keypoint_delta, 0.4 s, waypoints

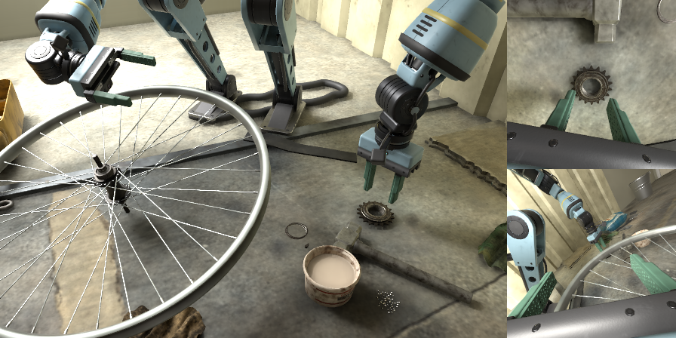R -237 362 788, 96 7 -26, -27 32 -91, 110. L 263 547 658, 1 100 -1, -71 1 71, 47. Camera 619, 0 60 80, 100 0 0

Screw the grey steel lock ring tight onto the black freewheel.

R500500500 L488437527491512450553474447
